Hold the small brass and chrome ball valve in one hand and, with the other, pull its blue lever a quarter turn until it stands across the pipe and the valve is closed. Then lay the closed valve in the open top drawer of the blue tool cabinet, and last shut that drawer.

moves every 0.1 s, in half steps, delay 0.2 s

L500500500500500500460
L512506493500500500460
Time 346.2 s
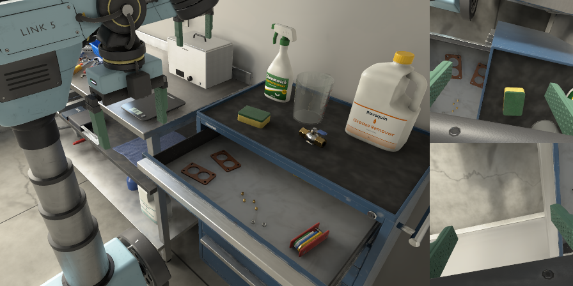C535 R466579370500600500571500571110e401534333 L486578500500600500571500571110e489528425

L532516484499502498460
L556526469498504497460
L574534459495504496460
L583538456495504496471
L588540456495502496500
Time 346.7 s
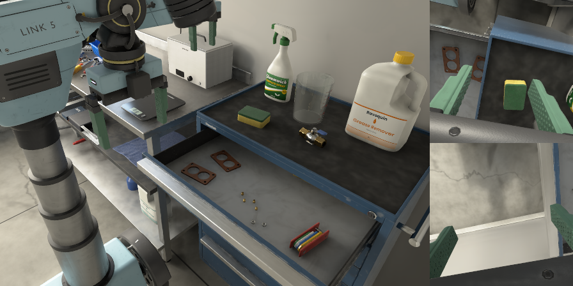C535 R466579370500600500571500571110e401534333 L495582495502600499572499569060e488532422

L587538454497502495500
L587538454497504495500
L587540454494504494500
L587540454494504494500
L588540456496504493500
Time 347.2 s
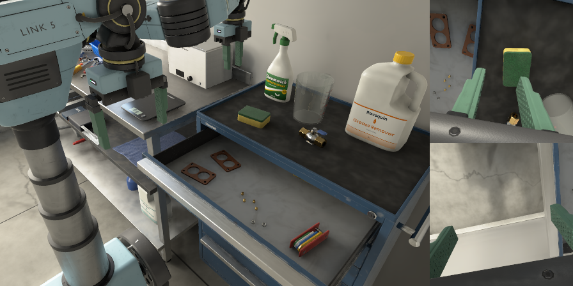C535 R466579369500600500571500571110e401534333 L516592484505600496574499567038e486541416

L588538456497504495500
L587538454497504495500
L588540456496504493500
L586538457494504494500
L588538456494504494500
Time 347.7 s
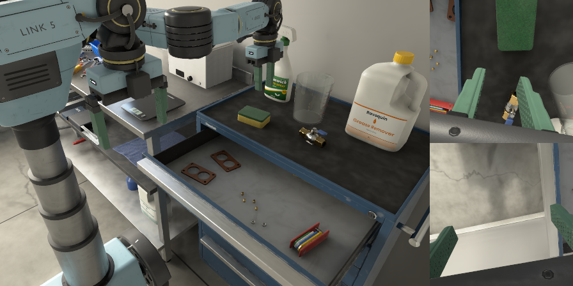C535 R466579369500600500571500571110e401534333 L543604469509599492577498564038e488548417

L588538456496502493500
L586538457497502495500
L582536459497504495500
L575532466496504493500
L560524472
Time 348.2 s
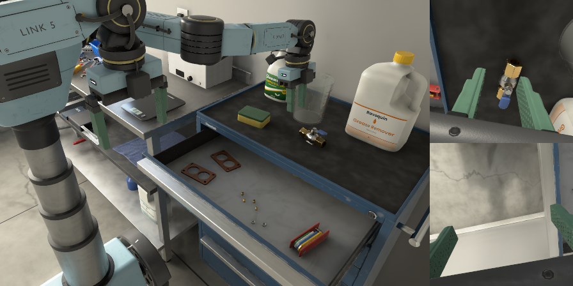C535 R466579369500600500571500571110e401534333 L566614457512598488579498561038e494554425

L542516480498500497500
L526510489
hold
hold
hold
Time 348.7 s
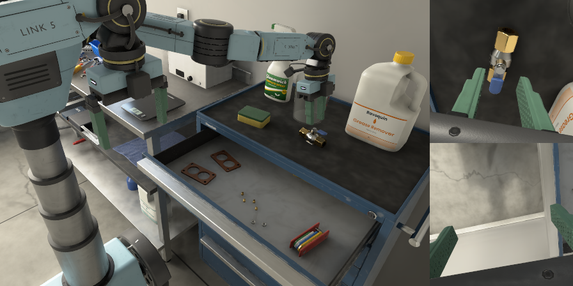C535 R466579369500600500571500571110e401534333 L579620450514598486580497560038e500558436

L502500499499502498496
L507504492
L512508481
L517520474
L521528472500502500500
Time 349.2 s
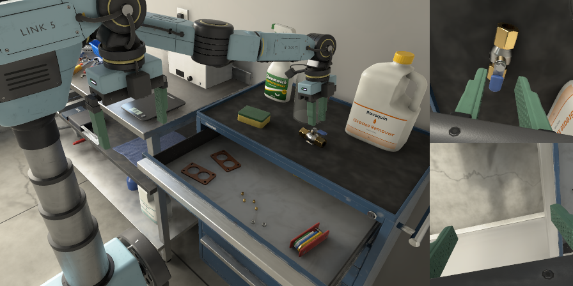C535 R466579370500600500571500571110e401534333 L580620449515598485580497559034e500559436

L516530479
L508526490
L504518495
L502512499
L500508500
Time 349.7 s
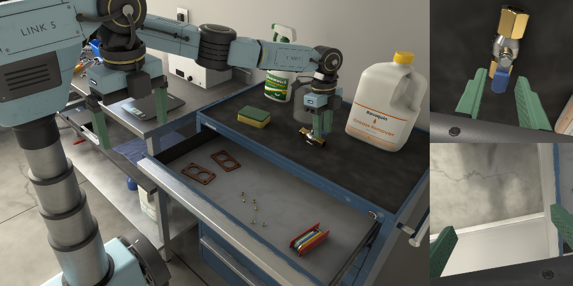C535 R466579370500600500571500571110e401534333 L584627444515598485581497559034e502563442

hold
hold
L501500497500500500466
hold
L501500502
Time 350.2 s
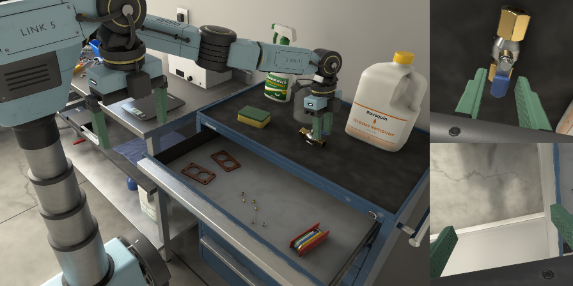C535 R466579369500600500571500571110e401534333 L584629444515598485581497559034e502564443

hold
hold
hold
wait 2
R510504506499490491460 L495480496500504500500
R523510512500480479460 L488460491498512501500
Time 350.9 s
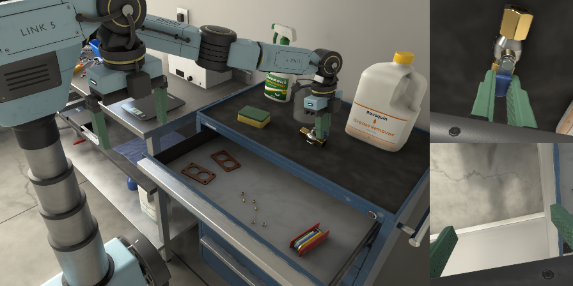C535 R466579369500600500571500571110e401534333 L584629444515598485581497559014e502564443

R532516519499470470460 L471436478492524502500
R540520525499464463469 L451420468488536503500
R544520528500460461500 L430430455484546505500
R544518528498460462500 L413454446482552506500
R545518529498460462500 L406468442482556506500
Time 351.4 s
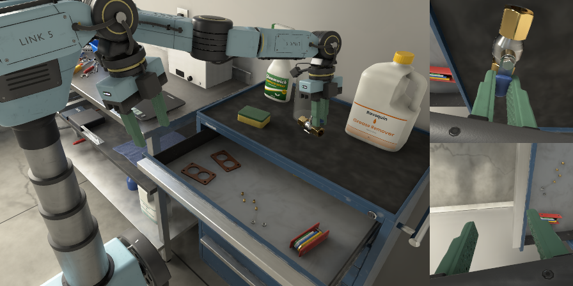C535 R474583374524597503549486586057e400538331 L575614438509596475592501540014e499556434

R543518530499458459500 L406470442482556506500
R540516530499458459500e487538482 L404468443482556506500
R540516530500460461500e490538487 L402466444482556506500e460466456
R541516531500460461500 L402466444481556507500e462448467
R540518532500460461500 L405468444481556507500e465430479
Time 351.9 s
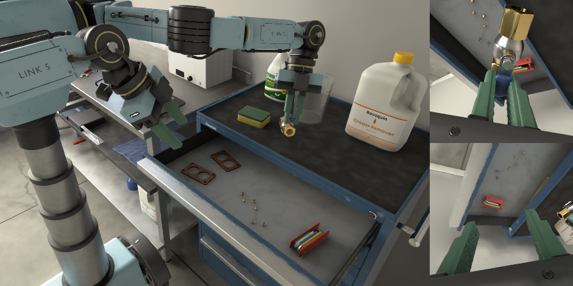C535 R485587382552584515509477597057e397547327 L552606425490592461599508494014e489547419

R538518533499460459500 L403468445482556506500e460424484
R537516532499460459500 L403466445482556506500e460432486
R533514529499462463500 L408468449482554506500e459442489
R531514528499466466500 L416472456484548505500e461458485
R525512523500474472500 L434478467489538504500e467472487
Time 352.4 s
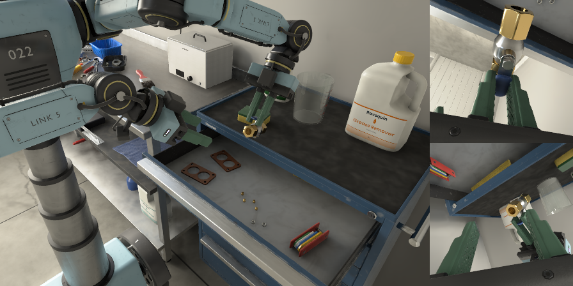C535 R497592391570558542459485590057e396561326 L523596408461582459579506439014e478530412

R517508513501482481500 L455484478493526504500e478480494
R508504507499490491500 L477490488495514503500e491488501
Le498496501
hold
hold
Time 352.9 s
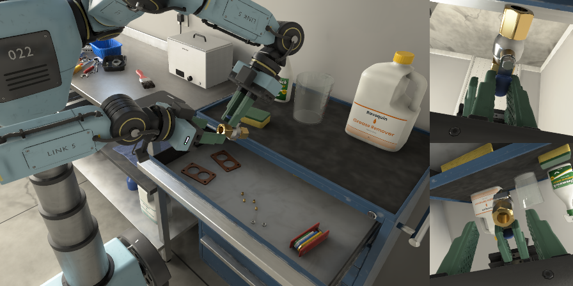C535 R502594396571545555441494581057e398569329 L510592402449578464560503420014e470522409

R510504508500500500496
R522510517
R535516528498500501500
R543522535
R546526536
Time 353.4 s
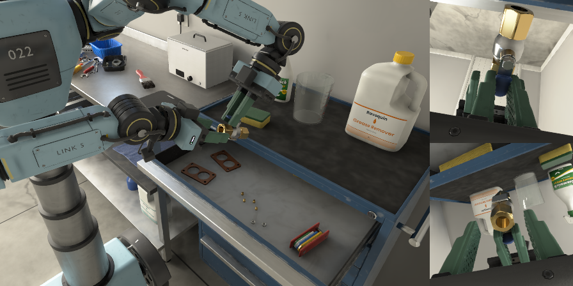C535 R505595398570545555441494581053e400570331 L510592402449578464560503420014e470522409

R544528532
R534522526
R525518520
R516512512
R510508508
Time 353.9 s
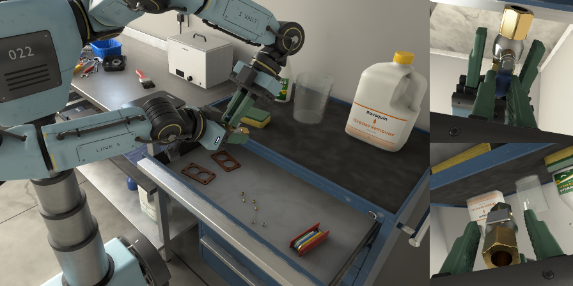C535 R517602407570546555441494581053e409574345 L510592402449578464560503420014e470522409

R506502503
R503500501
hold
R500500500500500500460
R500500500500500500460
R500500500500500500460
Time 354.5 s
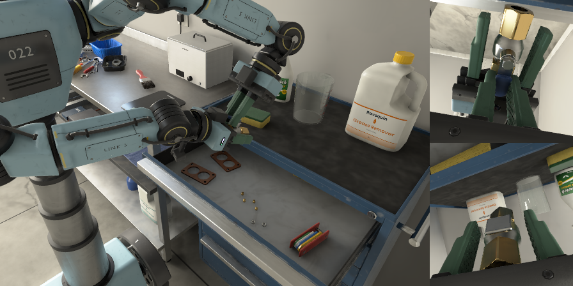C535 R519604409570546554441494581053e411575349 L510592402449578464560503420014e470522409

R498500501500500500462
hold
hold
hold
hold
L498498501498508497500
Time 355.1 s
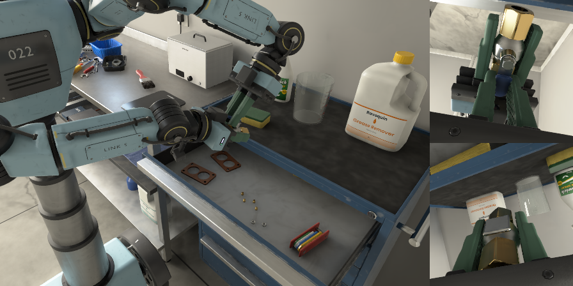C535 R519604409570546554441494581033e411575349 L510592402449578464560503420014e470522409

L498498504493518495500
L496498505489526493500
L495500507486532492500
L495500507484534493500
L496500509483536491500
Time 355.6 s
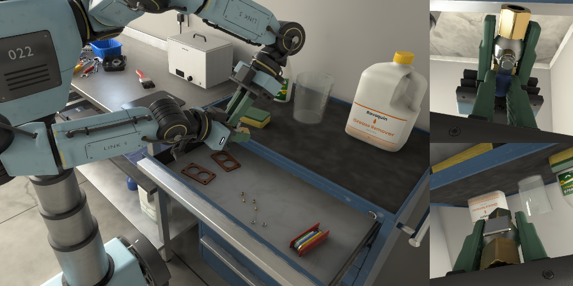C535 R519604409571546553442496581033e411575349 L510592402447578466550496413014e471522410

L496500509485534490500
L498500508485534490500
L498500508483534491500
L498500508483536491500
L501500509483536491500
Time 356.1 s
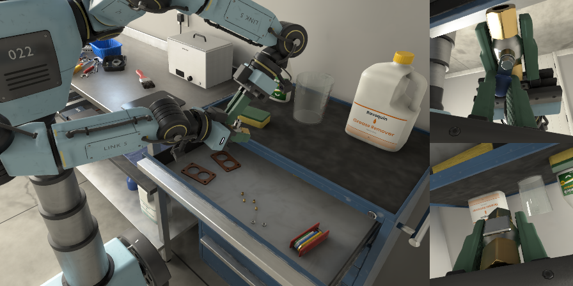C535 R519604409571546553442495582033e411575349 L509593405444578473520481404014e471522410

L500500507483536491500e504492507
L500500507482536489500
L501500506482536489500
L501502506483534491500
R498500504 L504502507483534491500
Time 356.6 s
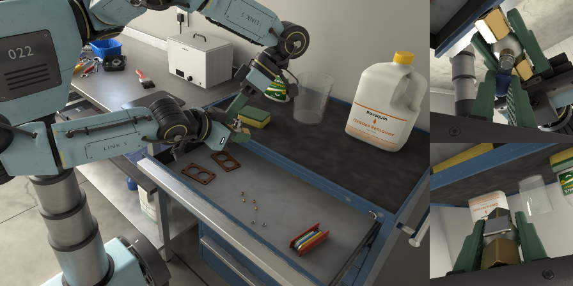C535 R519603408571546553442495582033e411575349 L509593407442579480488468406014e472521411

L504502507483534491500
L503502505483536491500
L503500505483536491500
L503500505483534491500
L505502504482536492500
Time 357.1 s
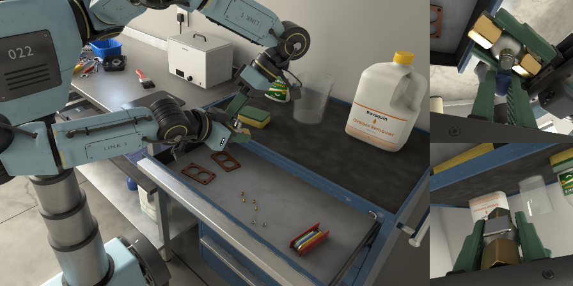C535 R519604408571546553443495582033e411575349 L510594409443581487458458419014e472520412

L505502504482536492500
L505502501483536491500
L505500501483534491500
L505500501483534491500
R495500507500496500500 L505500501483534491500
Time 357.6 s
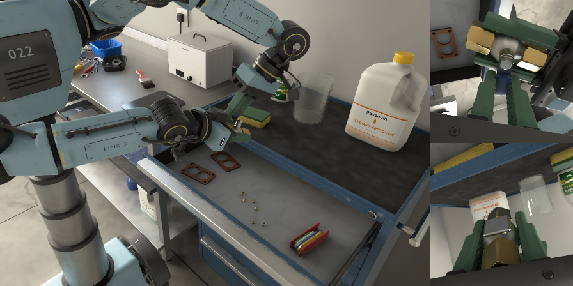C535 R519603408571546553443495582033e411575349 L511595411447584493433453442014e472519412

L504500500485528495500
L502500496489520497500
R497502506 L502500496492514498500
hold
hold
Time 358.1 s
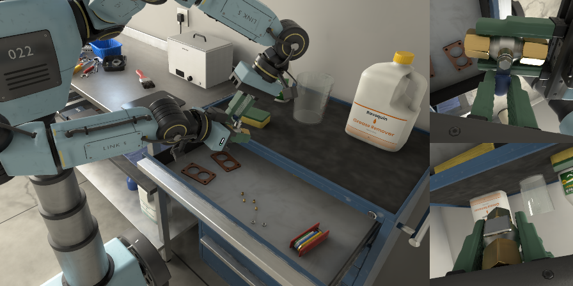C535 R519603408572546552443495582033e411574349 L512596412450586496421452463015e472518413

R500500500500500500500
hold
L501496497497502499500
L499496498
R498500504501498502527
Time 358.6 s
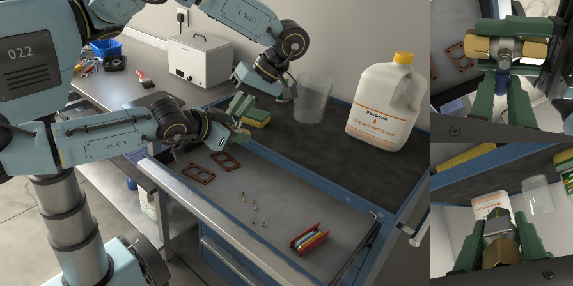C535 R519603408572546551444496583033e411574349 L512596411450587496420452465015e472518413

hold
L499498498
R499500498
L500500500500498500500
R483492491502496499500
R467480482502494499500
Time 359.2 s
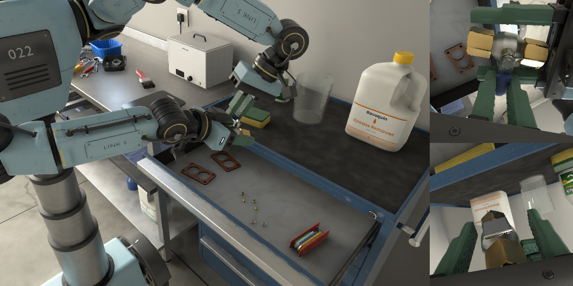C535 R519603408572546552443495582060e411574349 L512596411450587496419452466013e472518413

R448468466
R434458450500500500500
R428464440500504504500e443466418
R426476437501508509500
R426484432501512513500 L514510501502504496500
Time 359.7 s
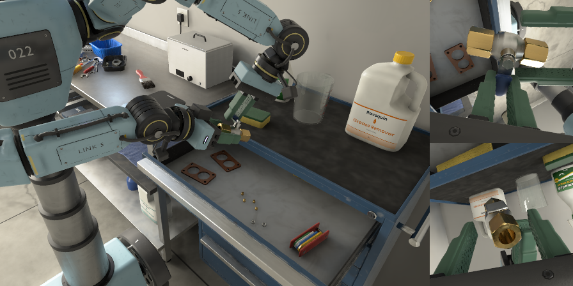C535 R508597401571546554442495581060e403572335 L512596411450587496419452465013e472518413

R426490429500514516500 L535526500504510491500e514532492
R427492427500516516500 L558546501503518485500e521556488
R427492427500516516500 L577560501504524479500
R425494428502516515500e425476456 L584568502506526475500
R425492428502516515500 L587568502505528474500e529578497
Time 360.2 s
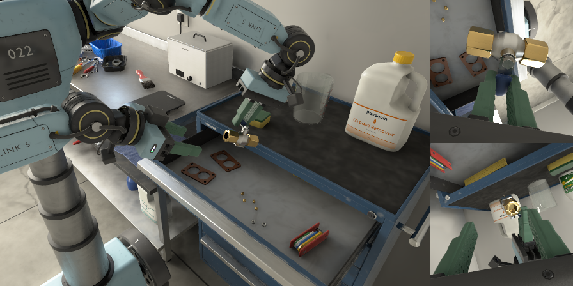C535 R488593382571554545453489587060e385565317 L520601411456590501414458471013e475525411

R425494428501514518500 L584574502505528474500e526582501
R427492427500514516500 L579580500505528474500e529574511
R429492430500516516500 L567588500504526475500
R435492436501514513500 L552596502503522477500
R446496448500510512500 L536602502503520482500
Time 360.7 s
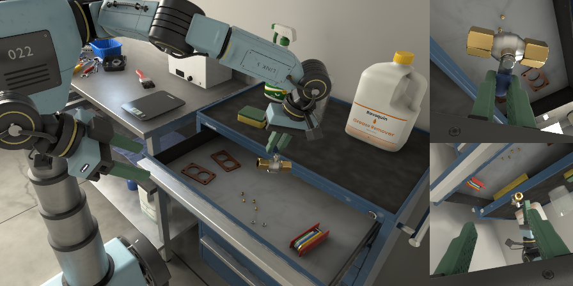C535 R469591364569563536467482593060e363558307 L541619411478596515403479491013e483546412

R462498462501508509500 L524604502503516485500
R481498479 L514588501501510490500
R494498494499502503500 L505560501
L502538499
L500526500
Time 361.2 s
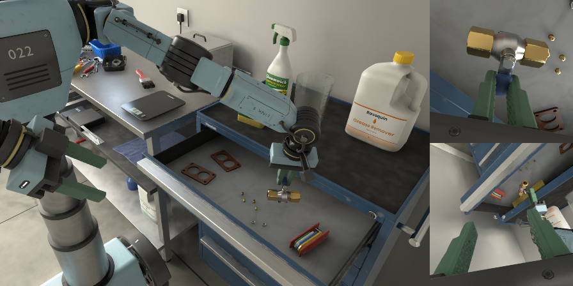C535 R455589349566569530479479596060e349556305 L552648411498598522401496509013e486565416

L500514500
hold
hold
hold
L500502500
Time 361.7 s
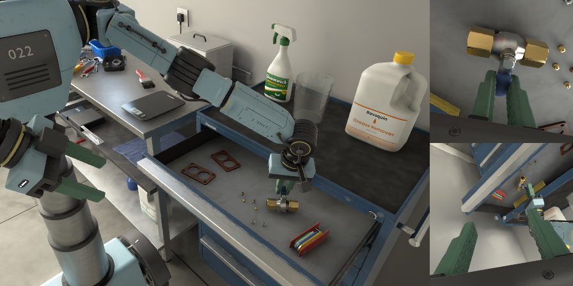C535 R455589349565570529479480596060e349555305 L552655411498598521401496510013e487571419

L500508500
L500510500
L500498500
hold
hold
hold
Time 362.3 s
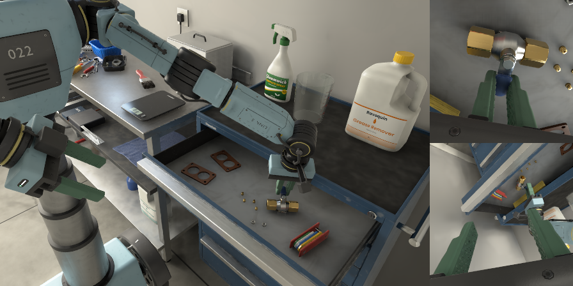C535 R455589349565570529479480596060e349555305 L552655412498598521401496510013e488572420

hold
hold
L500500500500500500520
L500500500
hold
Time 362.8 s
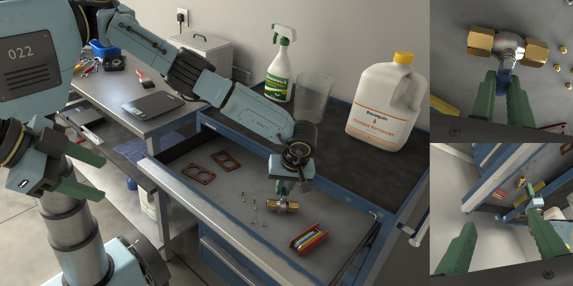C535 R455589349565570529479480596060e349555305 L552655412498598521401496510013e488572420

hold
hold
L498486497
L493466492
L480448474496504500500
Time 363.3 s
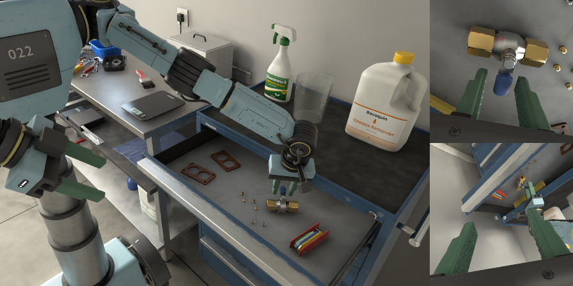C535 R455589349565570529479480596060e349555305 L552655412498598521401496510033e488572420

L463442457489508504466
L449452440483514507500
L438472430478518510500
L433484421477520511500
L433490421477518511500
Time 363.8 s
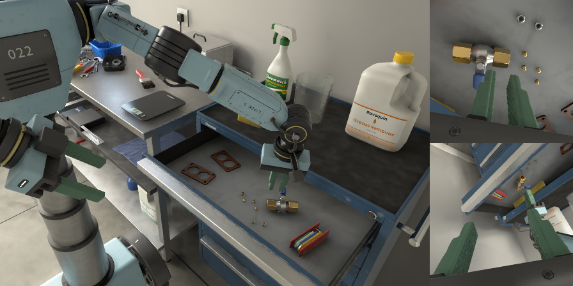C535 R455589349565570529479480596060e350555305 L543642401496599511402494518008e480558409

L431492422478518510500
L431494422480516509500
L430498423482514508500
L430500423482514508500
L432504424482514508500
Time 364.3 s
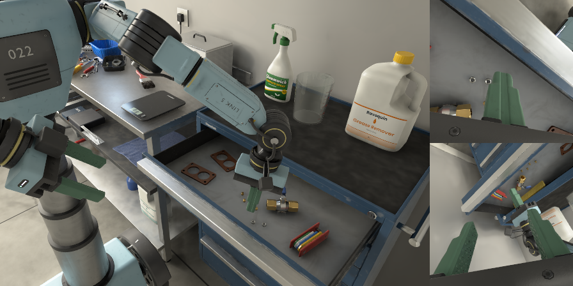C535 R455589349565570529479480596060e350555305 L524640379487599492407491536000e470549402

L433506425483514507500
L446524439485512506500
L462544455485510506500
L481550479490508506500e508542502
L494542494493504504500e507538505
